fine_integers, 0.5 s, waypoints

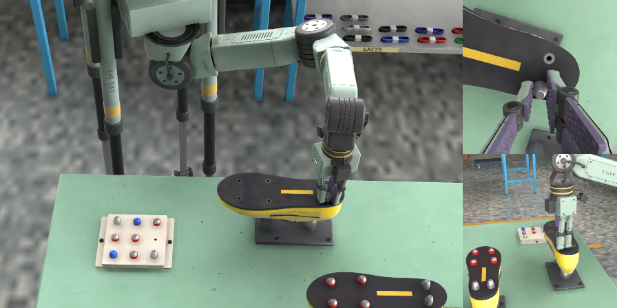R 716 197 156, 0 0 -100, 8 100 0, 15. Base. Camera 1589 -390 1460, -61 25 -76, 34 94 4
71597,19742,15562,-1218,-31347,20,1502,0,0,0

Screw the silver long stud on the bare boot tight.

71605,19740,15730,6502,-30703,31,3026,-10,-14,0
